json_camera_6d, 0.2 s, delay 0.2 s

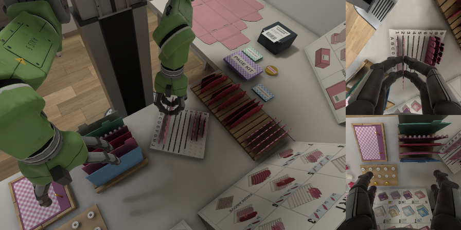R -193 120 415, -4 51 86, 83 -47 31, 126, tips 18 -74 147, 18 74 147, -18 74 147, -18 -74 147. L -9 -24 645, -4 60 80, 98 18 -8, 0, tips 19 5 146, 18 -6 146, -18 -5 145, -18 6 145. Base. Camera 654, 4 -51 -86
{"right": {"position": [-0.193, 0.120, 0.415], "rotation": [-0.561, -0.721, 0.407, 0.827, -0.466, 0.314], "gripper": 0.126, "thumb": [0.018, -0.074, 0.147], "index": [0.018, 0.074, 0.147], "middle": [-0.018, 0.074, 0.147], "ring": [-0.018, -0.074, 0.147]}, "left": {"position": [-0.009, -0.024, 0.645], "rotation": [0.199, -0.781, 0.592, 0.979, 0.185, -0.084], "gripper": 0.000, "thumb": [0.019, 0.005, 0.146], "index": [0.018, -0.006, 0.146], "middle": [-0.018, -0.005, 0.145], "ring": [-0.018, 0.006, 0.145]}, "base": [0.000, 0.000, 0.000]}

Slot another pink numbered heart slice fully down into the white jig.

{"right": {"position": [-0.192, 0.121, 0.415], "rotation": [-0.561, -0.722, 0.406, 0.827, -0.466, 0.314], "gripper": 0.126, "thumb": [0.018, -0.074, 0.147], "index": [0.018, 0.074, 0.147], "middle": [-0.018, 0.074, 0.147], "ring": [-0.018, -0.074, 0.147]}, "left": {"position": [-0.011, -0.007, 0.672], "rotation": [0.199, -0.778, 0.595, 0.979, 0.190, -0.079], "gripper": 0.000, "thumb": [0.019, -0.026, 0.123], "index": [0.018, 0.038, 0.110], "middle": [-0.018, 0.036, 0.111], "ring": [-0.018, -0.035, 0.112]}, "base": [0.000, 0.000, 0.000]}
